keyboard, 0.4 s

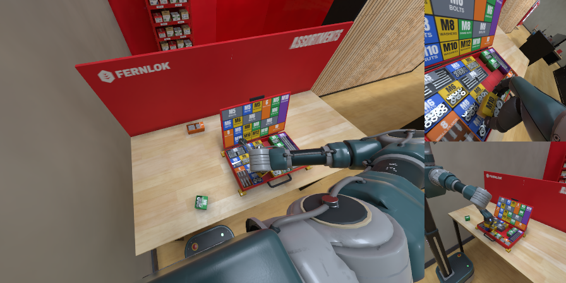R 231 610 280, -1 100 -2, 83 1 56, 48, tips 15 13 124, 24 76 125, 6 76 126, -10 42 56, -22 41 51. Base. Head -20 55. Camera 713, 0 82 57, 100 0 0

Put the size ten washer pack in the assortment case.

> d29 f7 s5 i1 e12 x15
